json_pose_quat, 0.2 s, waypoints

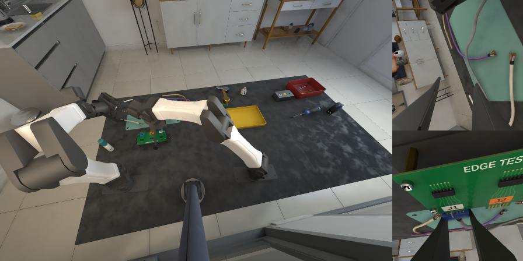R 337 154 41, 60 4 -80, -10 99 -3, 31. L 385 293 144, 72 -45 -52, -31 47 -83, 48. Camera -90 -6 633, 55 -5 -83, -8 -100 0
{"right": {"position": [0.337, 0.154, 0.041], "rotation": [0.318, -0.051, 0.947, 0.004], "gripper": 0.031}, "left": {"position": [0.385, 0.293, 0.144], "rotation": [0.285, -0.331, 0.807, -0.396], "gripper": 0.048}}

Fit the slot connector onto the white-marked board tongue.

{"right": {"position": [0.339, 0.156, 0.042], "rotation": [0.323, -0.049, 0.945, 0.008], "gripper": 0.021}, "left": {"position": [0.385, 0.294, 0.144], "rotation": [0.285, -0.331, 0.808, -0.395]}}
